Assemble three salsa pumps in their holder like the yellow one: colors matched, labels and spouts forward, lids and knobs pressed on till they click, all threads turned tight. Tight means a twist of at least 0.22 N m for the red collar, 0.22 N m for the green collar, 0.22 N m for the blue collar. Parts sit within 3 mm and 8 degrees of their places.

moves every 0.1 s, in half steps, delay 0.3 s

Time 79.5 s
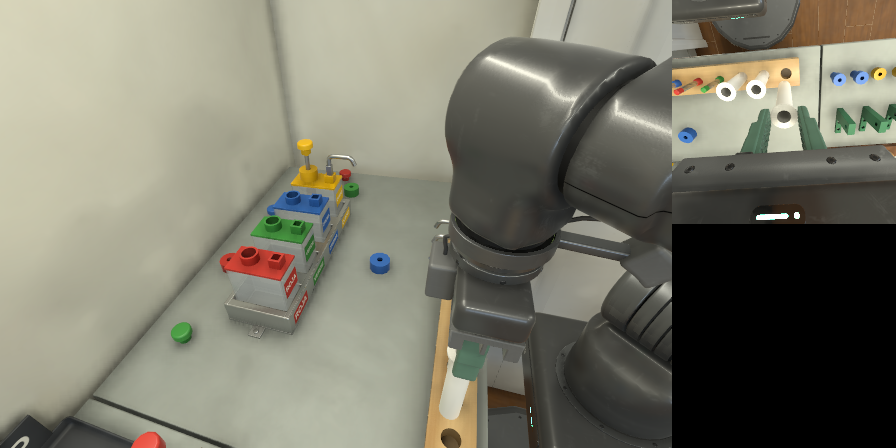C538 R522575305499600500469500405031e607484325

R422474569
R423476567
R423476567
R421476567
R423474567
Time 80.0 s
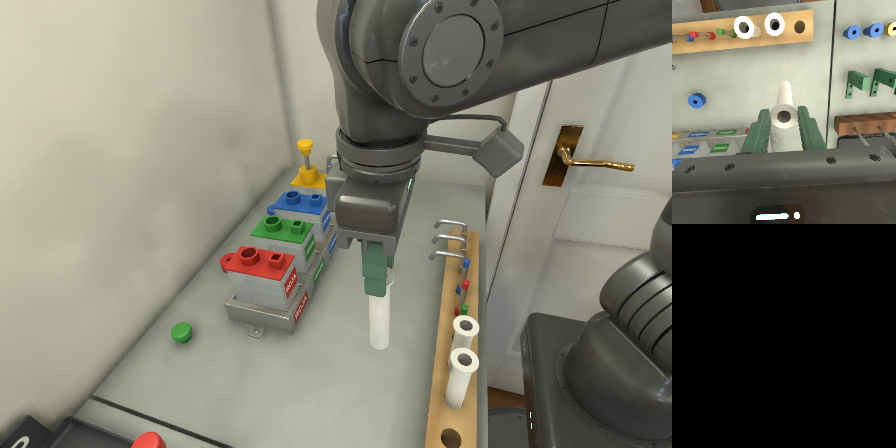C538 R501567323500600500469500405031e592484319

R423474567
R423474567
R423476567
R425474566
R425474566
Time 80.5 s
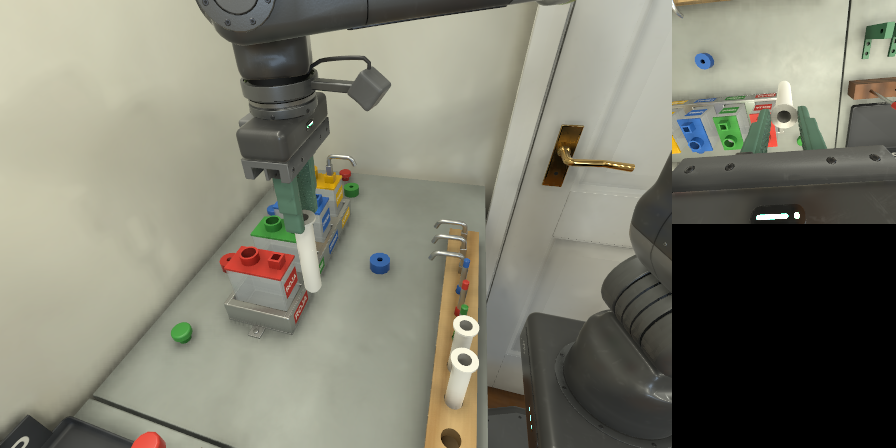C538 R480560341500600500469500405031e571487321

R427478566
R432498561
R444520551
R466536530
R488538512
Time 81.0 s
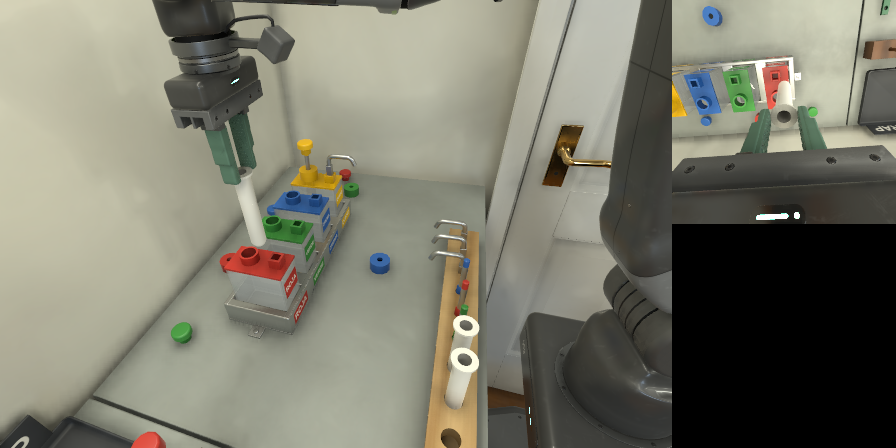C538 R462556357500600500469500405031e549495327

R500522502
R502508500
hold
hold
R502498498
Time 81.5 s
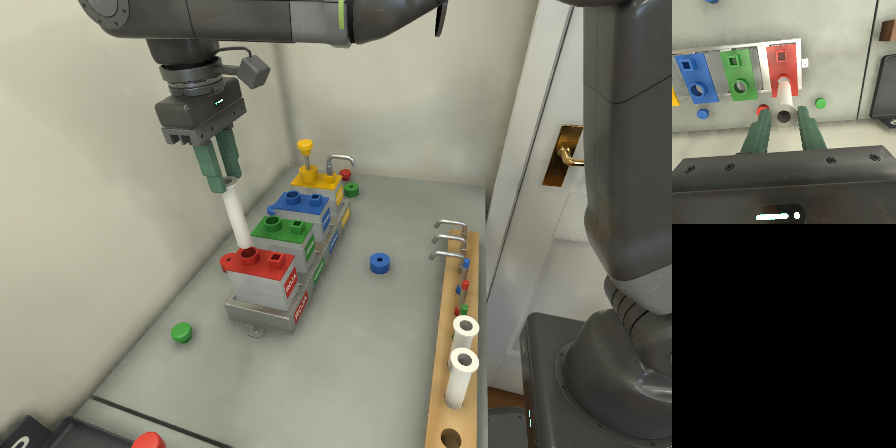C538 R457564362500600500469500405031e544498330

hold
R504496499
R505496497
hold
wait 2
R504514503
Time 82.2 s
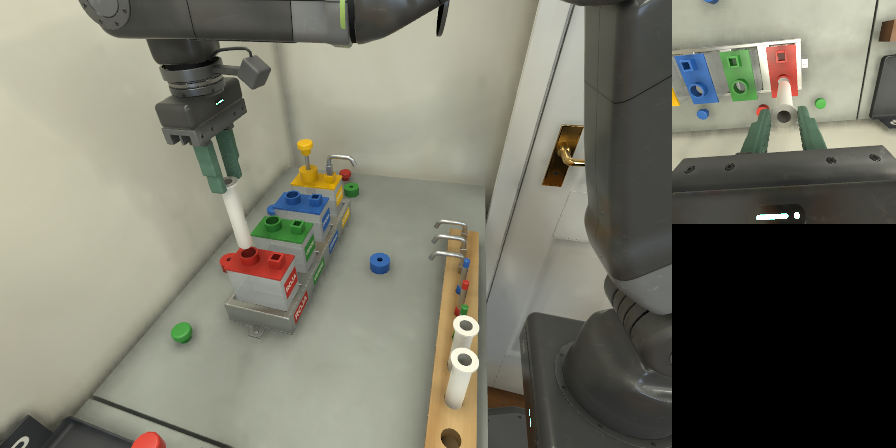C538 R457563361500600500469500405031e544498329

R506528503
R506534501
R504534501
R502546500
R502560500
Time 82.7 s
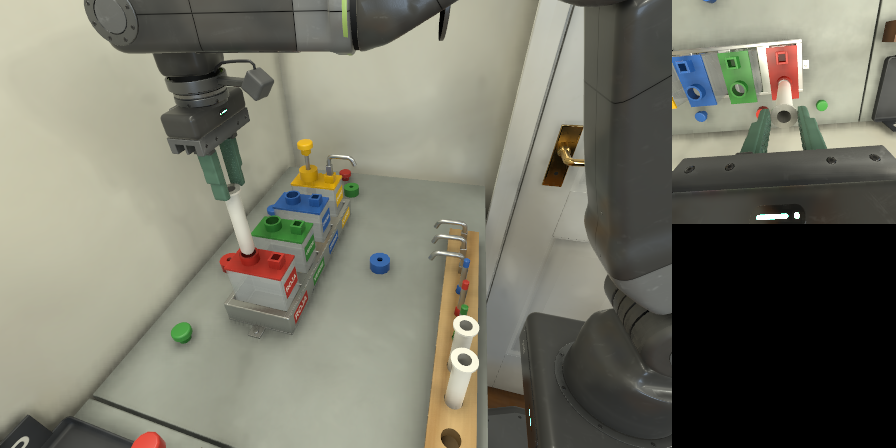C538 R458568362500600500469500405031e544498330

R502570498
R502570498
R502568498
R502566500
R502550500
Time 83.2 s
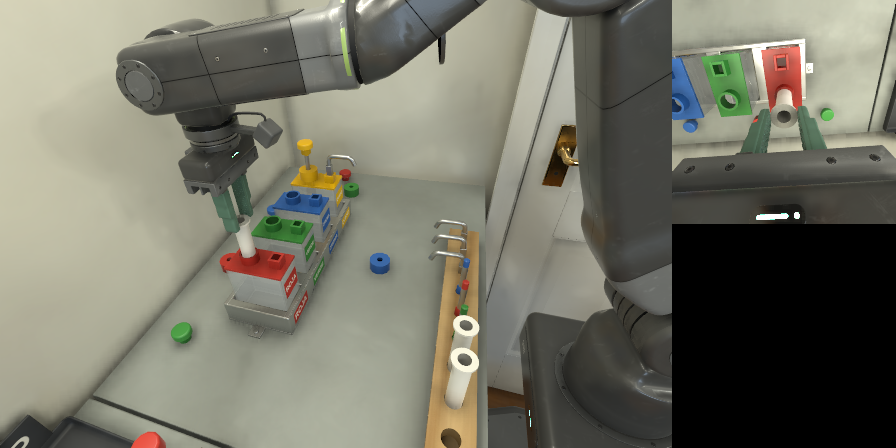C538 R457587362500600500469500405031e541500330

R502532500
hold
hold
R502498500
hold
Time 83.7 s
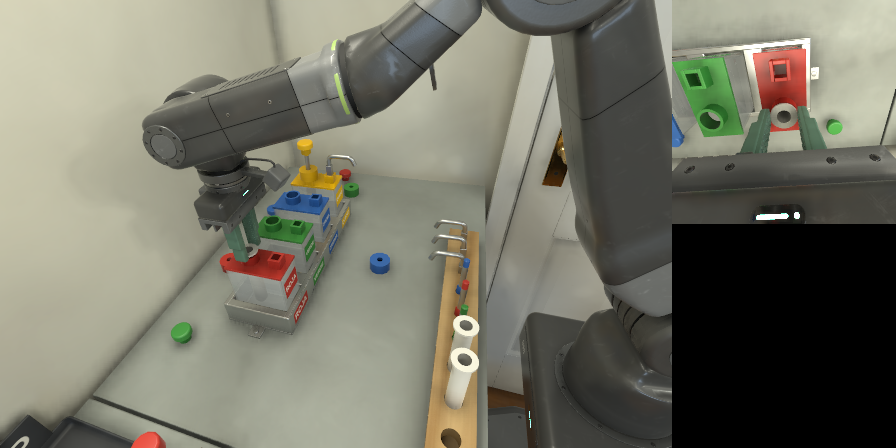C538 R458597362500600500469500405031e537502331

hold
hold
R502498498500500500510
hold
hold
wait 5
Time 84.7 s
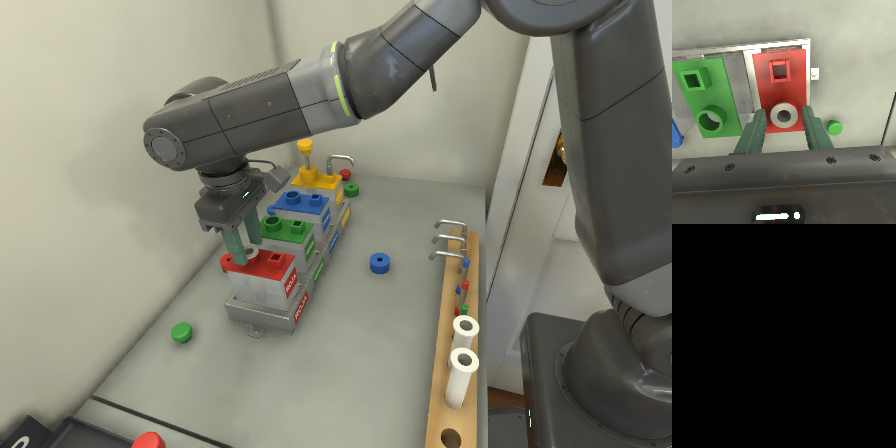C538 R458597362500600500469500405041e537502331

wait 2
R504478499
R511458494
R535446478
R560452462
R578470451
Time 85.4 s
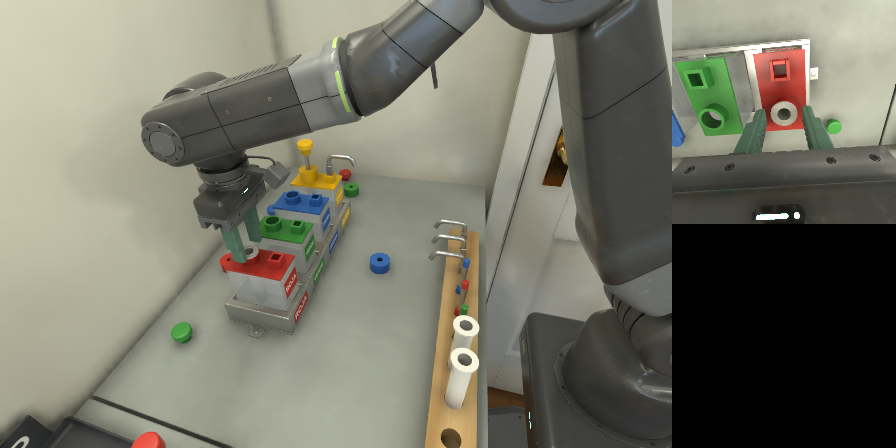C538 R458592361500600500469500405041e540501330

R585490446
R586500442500500500500
R588502443
R588502443
R588502443
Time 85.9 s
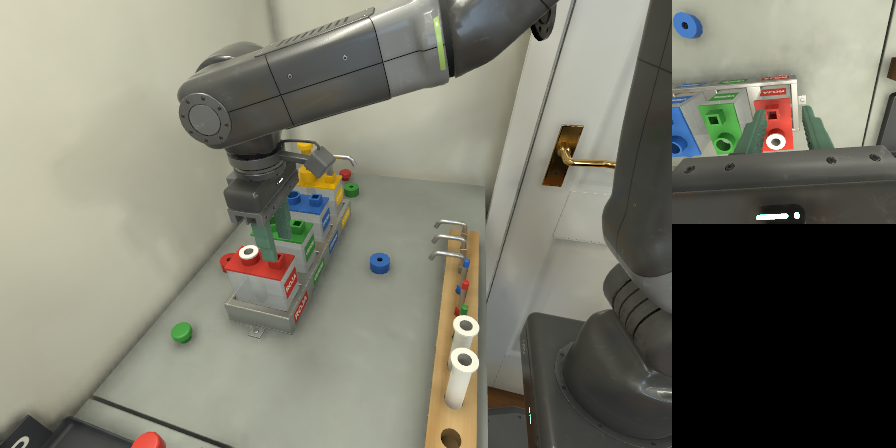C538 R477586348500600501469501405041e559491324

R590502443
R590502443
R588502443
R586502442
R588502443
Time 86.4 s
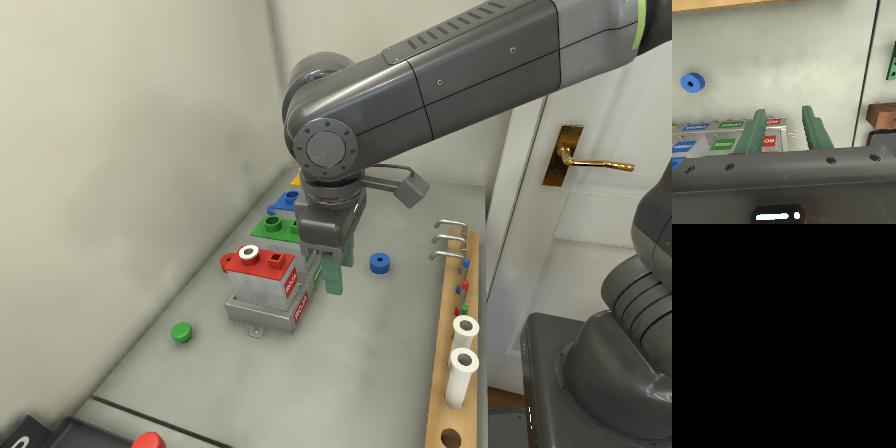C538 R501587333499600501469501405041e582485319

R587504445
R585506446
R578512449
R556520461
R531526477
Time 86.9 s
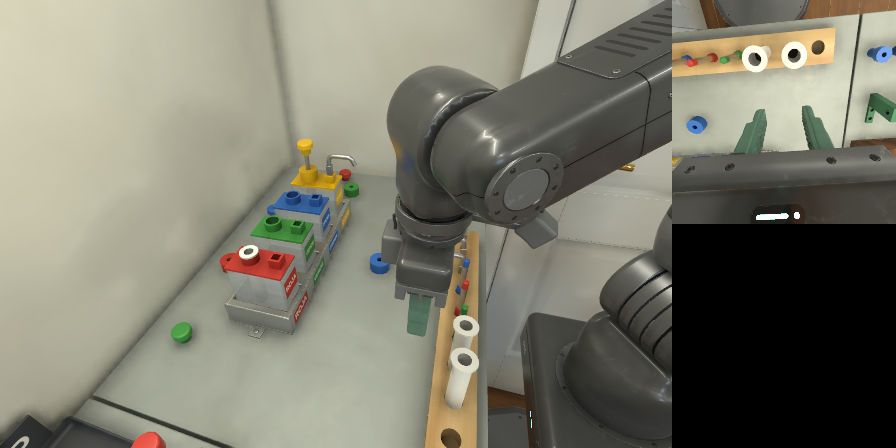C538 R526589316499600501469501405041e604484322

R512518490
hold
R500500500
hold
hold
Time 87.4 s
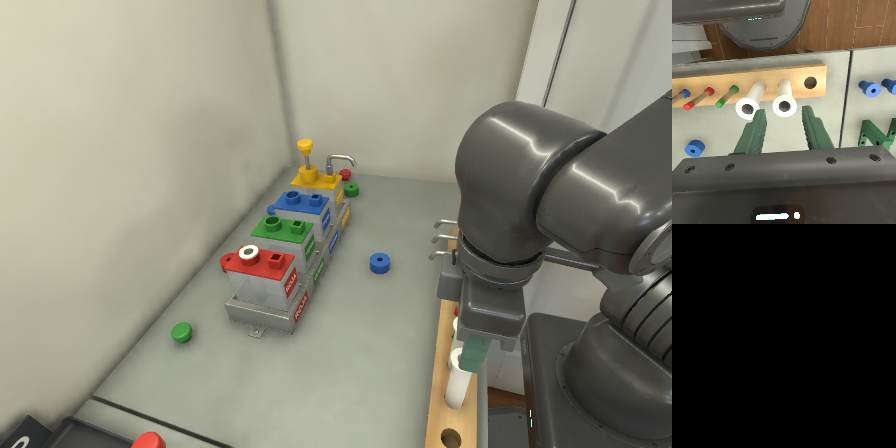C538 R532593311500600501469501405041e609485325

hold
R498500502
hold
R498502502
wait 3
R500514500
